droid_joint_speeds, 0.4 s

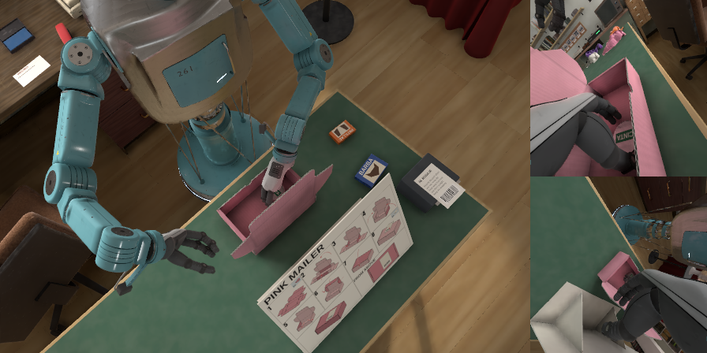R joints 77 42 -41 73 93 -94 -156, 619 -258 1060, 72 46 -52, -69 36 -63, 42, tips 15 18 125, 21 75 125, 5 75 125. L joints 47 15 -52 95 43 -70 -4, 488 -8 830, 0 0 -100, -53 85 0, 69, tips 15 -5 125, 21 -89 125, 4 -89 126. Torso joints 289. Base. Camera 868 -186 1949, -35 15 -92, 57 82 -9

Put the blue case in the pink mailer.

[0.00, 0.00, 0.00, 0.00, 0.00, 0.00, 0.00, 0.56, 0.000, 0.000, 0.000, 0.000, 0.000, 0.000, 0.000, 0.000, 0.000, 0.25, 0.02, 0.13, 0.27, 0.15, -0.42, 0.20, 0.27, 0.000, 0.000, 0.000, 0.000, 0.000, 0.000, 0.000, 0.000, 0.000, 0.000, 0.000, 0.000, 0.000]
